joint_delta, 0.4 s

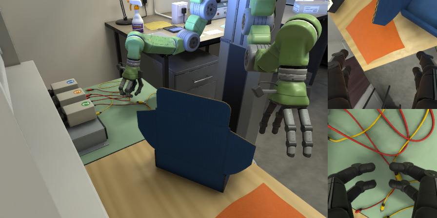R joints -4 -25 47 85 144 115 -63, 464 -166 54, 22 4 -97, -85 -48 -22, 23, tips 18 -19 131, 18 20 130, -18 19 130, -18 -20 130. L joints 50 -27 72 82 128 138 137, 351 519 219, 22 26 -94, -48 -81 -34, 126, tips 18 74 147, 18 -74 147, -18 -74 147, -18 74 147. Torso joints 714. Base. Camera 838 744 619, -44 -71 -55, -84 54 -2

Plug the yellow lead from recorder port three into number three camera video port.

R518480505465539498236499t500500500i500500500m500500500r500500500 B500500500
